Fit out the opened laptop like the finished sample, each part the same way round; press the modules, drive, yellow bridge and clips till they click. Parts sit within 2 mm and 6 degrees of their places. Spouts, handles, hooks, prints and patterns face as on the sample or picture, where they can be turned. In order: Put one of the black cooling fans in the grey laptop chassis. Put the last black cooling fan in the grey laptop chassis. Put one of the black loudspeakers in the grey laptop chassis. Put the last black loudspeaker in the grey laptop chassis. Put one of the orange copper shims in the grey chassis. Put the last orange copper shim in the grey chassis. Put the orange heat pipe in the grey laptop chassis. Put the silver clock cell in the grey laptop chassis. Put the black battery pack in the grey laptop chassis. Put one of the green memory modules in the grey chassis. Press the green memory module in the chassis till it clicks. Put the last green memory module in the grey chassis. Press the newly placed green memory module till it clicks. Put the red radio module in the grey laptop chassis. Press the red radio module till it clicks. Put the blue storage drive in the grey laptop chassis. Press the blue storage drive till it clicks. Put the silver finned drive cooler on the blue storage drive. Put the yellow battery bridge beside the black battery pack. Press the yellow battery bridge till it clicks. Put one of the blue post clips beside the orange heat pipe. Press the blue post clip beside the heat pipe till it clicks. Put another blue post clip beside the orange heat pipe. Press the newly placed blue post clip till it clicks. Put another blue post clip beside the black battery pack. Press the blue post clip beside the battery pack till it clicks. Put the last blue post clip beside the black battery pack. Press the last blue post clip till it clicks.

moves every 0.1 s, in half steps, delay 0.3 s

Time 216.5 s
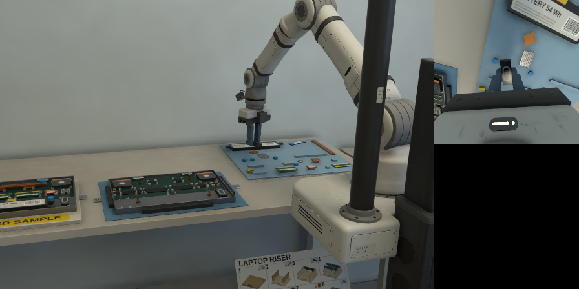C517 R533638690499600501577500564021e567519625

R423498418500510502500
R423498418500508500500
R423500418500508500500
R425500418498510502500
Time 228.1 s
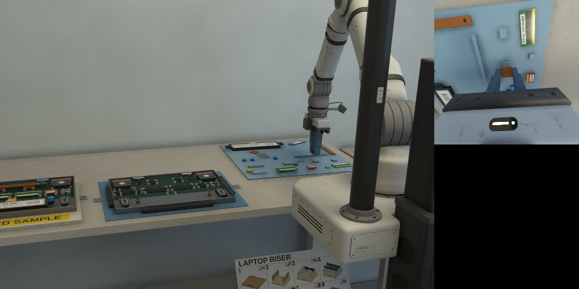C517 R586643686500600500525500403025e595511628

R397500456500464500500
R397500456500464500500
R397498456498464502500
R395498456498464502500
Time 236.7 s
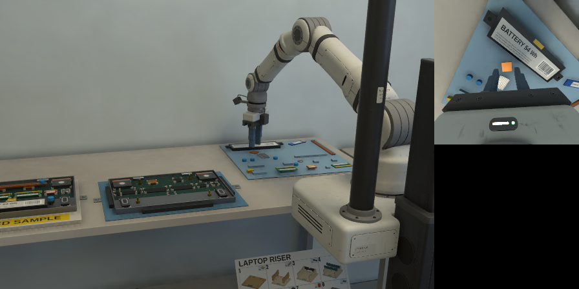C517 R536646712499600500556500583034e568537639

R500510500
hold
hold
R500498500500500500485
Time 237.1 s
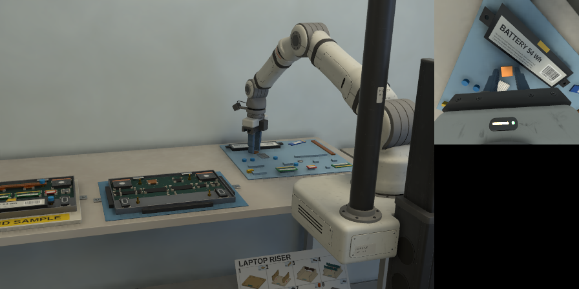C517 R535651712499600499556501583034e568541641

hold
hold
hold
hold
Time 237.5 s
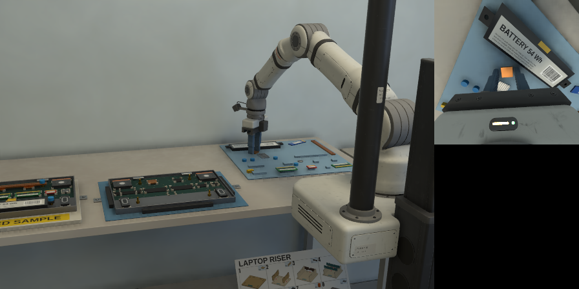C517 R535652712499600499556501583030e568541641

R500500500500500500493
R500500500500500500504
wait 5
R500492500
R500482498
R496462492500498500500
R489446483500494500500
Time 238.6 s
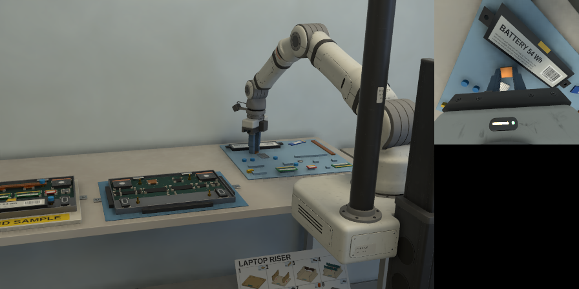C517 R535652712499600499556501583025e568541641

R472442466500488500500
R455450447500482500500
R440470427500478500500
R431486416500474500500
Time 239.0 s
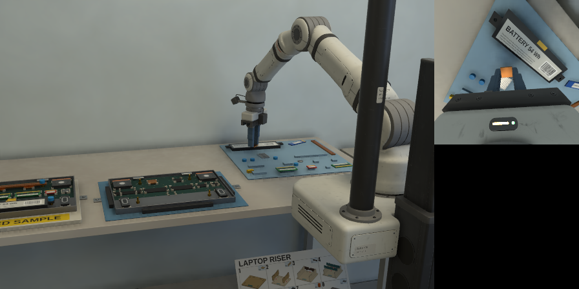C517 R534643709499600500554501584025e568536638

R429496412500472500500
R427498414500472500500
R427500414500472500500
R427500412498472500500
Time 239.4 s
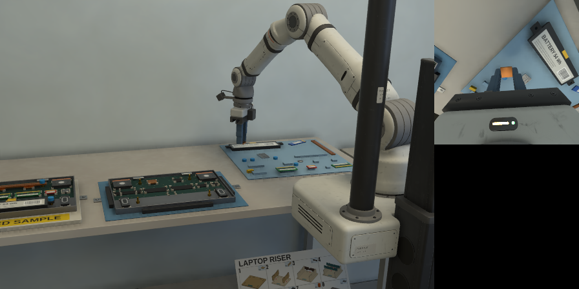C517 R521638694499600500538500592025e562526629

R427500412498472500500
R427500414500472500500
R429500414500472500500
R429500412500472500500
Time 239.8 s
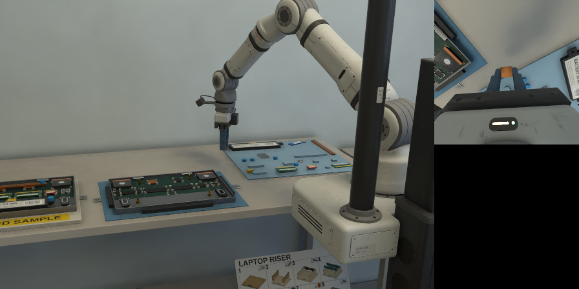C517 R505638675500600500518500598025e554522620

R429500412500472500500
R429500414500472500500
R429502416500472500500
R431508420498472502500
